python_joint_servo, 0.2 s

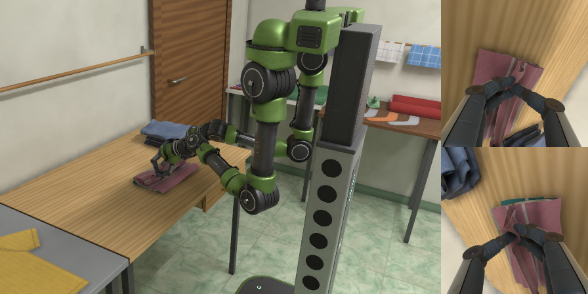R joints -24 -7 112 -42 -47 -130, 560 -101 870, 50 0 -87, -85 20 -49, 0, tips 0 -6 141, 12 7 144, -12 6 144. L joints -24 -7 112 -42 -48 -131, 555 99 871, 49 0 -87, 85 20 48, 0, tips 0 4 141, 12 -7 145, -12 -7 144. Torso joints 611. Base. Camera -284 1261 1631, 40 -82 -41, -89 -46 5
right.servo_j([-0.413, -0.114, 1.950, -0.734, -0.826, -2.274])
right.gripper.move(0.000)
right.move_thumb(0.000, -0.006, 0.141)
right.move_index(0.012, 0.007, 0.144)
right.move_middle(-0.012, 0.006, 0.144)
left.servo_j([-0.424, -0.121, 1.961, -0.736, -0.839, -2.278])
left.gripper.move(0.000)
left.move_thumb(0.000, 0.004, 0.141)
left.move_index(0.012, -0.007, 0.145)
left.move_middle(-0.012, -0.007, 0.144)
torso.move(0.611)
base.move(0.000, 0.000, 0.000)

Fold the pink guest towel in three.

right.servo_j([-0.440, -0.173, 1.952, -0.815, -0.790, -2.178])
right.move_thumb(0.000, 0.011, 0.131)
right.move_index(0.012, -0.008, 0.137)
right.move_middle(-0.012, -0.008, 0.137)
left.servo_j([-0.448, -0.178, 1.963, -0.813, -0.802, -2.187])
left.move_thumb(0.000, -0.013, 0.132)
left.move_index(0.012, 0.008, 0.137)
left.move_middle(-0.012, 0.009, 0.137)
